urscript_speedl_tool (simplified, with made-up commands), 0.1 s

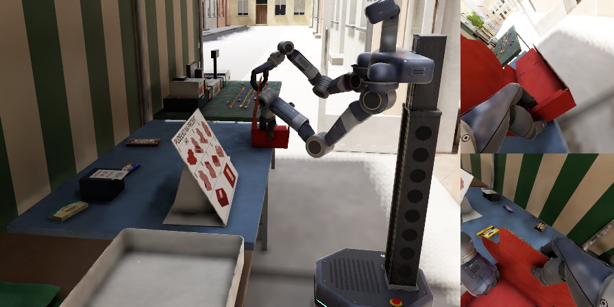R 133 341 2014, -9 96 -25, -99 -11 -6, 0, tips 16 41 124, 22 54 125, 5 52 124, -12 49 122, -28 50 109. L 183 549 1893, 0 100 0, -11 0 -99, 8, tips 16 -28 123, 21 -51 126, 7 -52 127, -12 -61 120, -28 -82 109. Base. Camera 1398, 0 31 95, 100 1 0

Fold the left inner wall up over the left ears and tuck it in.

right: speedl(in_tool([0.001, -0.002, -0.005, 0.00, 0.00, 0.00]), a=5)
right: rq_move(255)
right: set_thumb([0.000, 0.000, 0.000])
right: set_index([0.000, 0.000, 0.000])
right: set_middle([0.000, 0.000, 0.000])
right: set_ring([0.000, 0.000, 0.000])
right: set_little([0.000, 0.000, 0.000])
left: speedl(in_tool([0.003, -0.003, -0.122, -0.01, 0.02, 0.08]), a=5)
left: rq_move(172)
left: set_thumb([-0.010, 0.077, 0.009])
left: set_index([0.010, -0.179, 0.010])
left: set_middle([0.006, -0.146, -0.002])
left: set_ring([0.000, -0.072, 0.010])
left: set_little([0.009, -0.049, 0.001])
set_base([0.000, 0.000, 0.00])
